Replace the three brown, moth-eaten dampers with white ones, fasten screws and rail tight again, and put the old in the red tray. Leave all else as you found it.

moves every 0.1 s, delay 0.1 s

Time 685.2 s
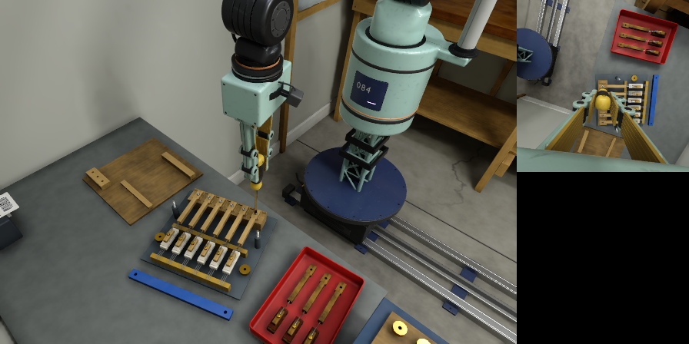C546 R499641390500600500444500417031e547469453

R500502500500540500500
R500502500500540500500
R500502500500540500500
R500502500500540500500
R500502500500540500500
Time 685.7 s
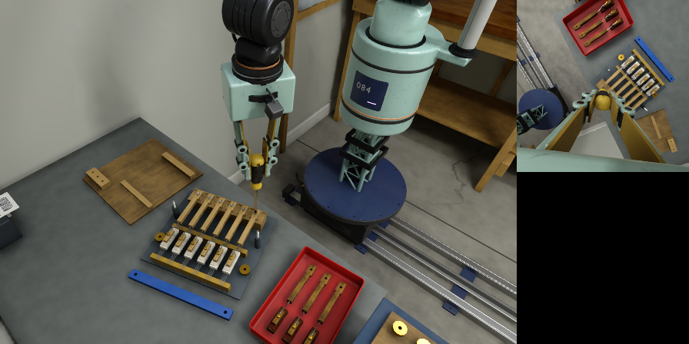C546 R499641390500600500402500480031e547469453

R500502500500540500500
R499502500500540500500
R499502500500540500500
R499502500499540500500
R500502501499540500500
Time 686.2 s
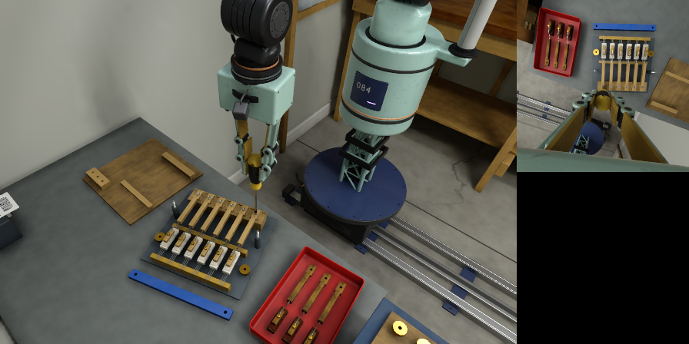C546 R499641390500600501416500554031e547469452

R500502500500539500500
R500502500500540500500
R500502500500540500500
R500502501499540500500
R500502500500540500500
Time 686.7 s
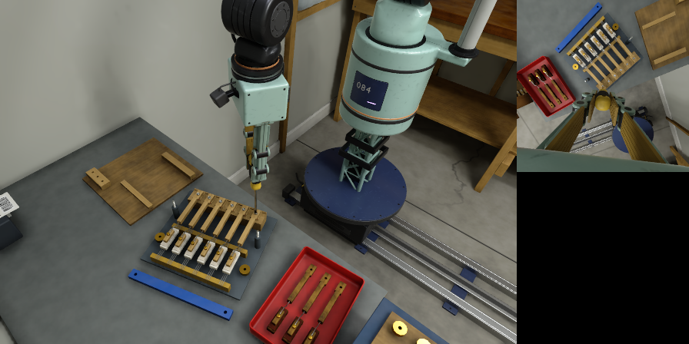C546 R499642390500600500477500597031e547469453

R500502500500540500500
R500502500500540500500
R500502501499540500500
R500502501499540500500
R500502500500540500500
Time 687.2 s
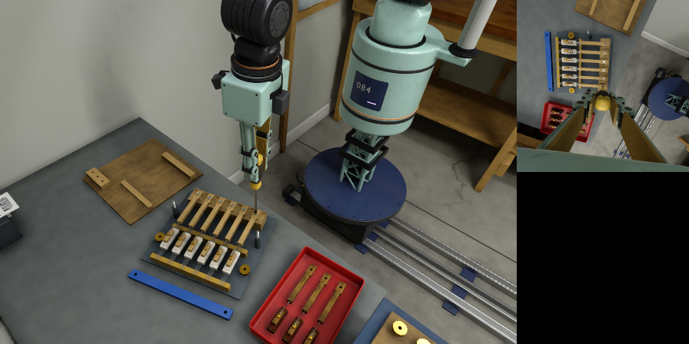C546 R499642391500600500552500585031e546469453

R500502499500540500500
R500502500500540500500
R500502500499540500500
R500502500499540500500
R501502500500540500500
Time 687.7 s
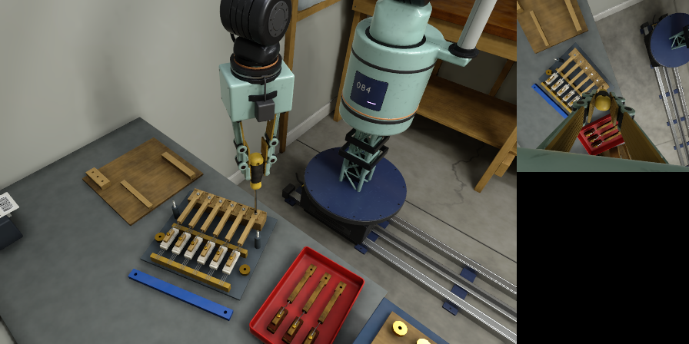C546 R499642391500600500597500525031e546469453

R501502500500540501500
R501502500500540500500
R500502500499534500500
R499502500500518500500
hold
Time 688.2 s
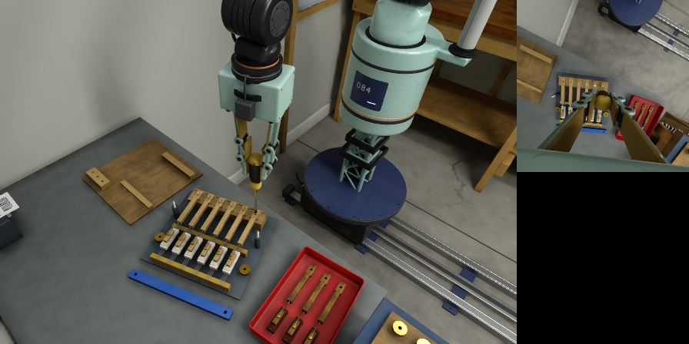C546 R499642391500600500591500458031e547469453

hold
hold
R500497500
R500493500500497500500
R500493500500483500500
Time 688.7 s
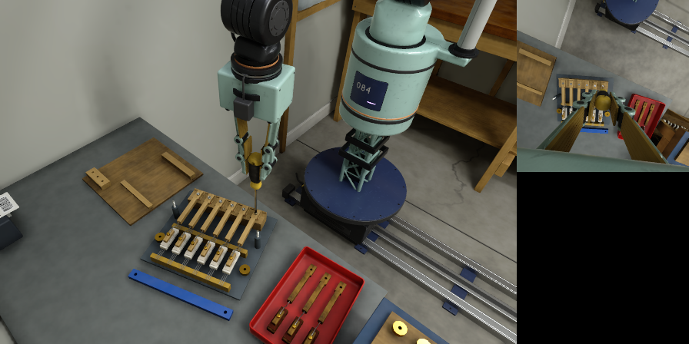C546 R499641391500600500590500457031e547469453

R500497500500467500500
R500500500500461500500
R500500500500461500500
R499500500500461500500
R499500499500461500500
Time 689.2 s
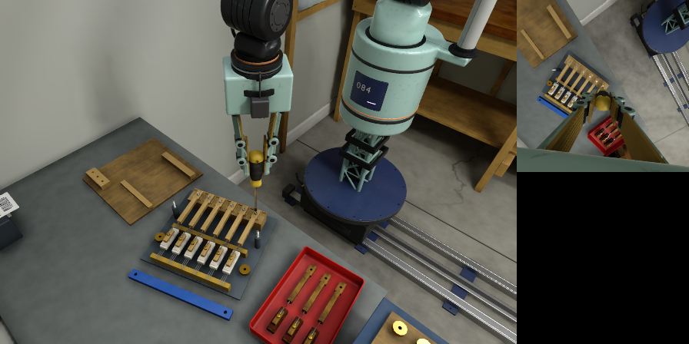C546 R499640391500600500598500520031e547468454

R500499500500461500500
R500500500500460500500
R500500500500460500500
R500500499500460500500
R500499500500461500500
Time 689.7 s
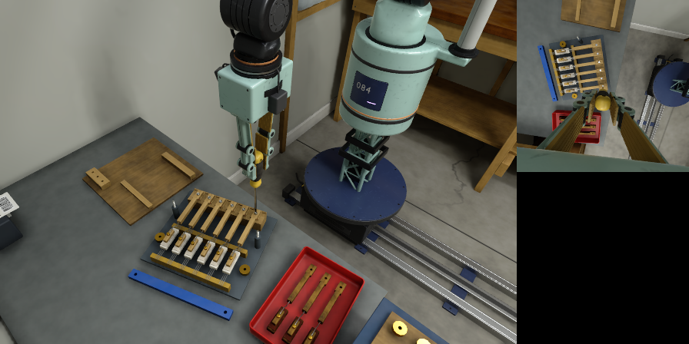C546 R499640391500600500557500582031e547468454

R500500500500460500500
R500500500500460500500
R500500499500460500500
R500499499500460500500
R500500500500461500500
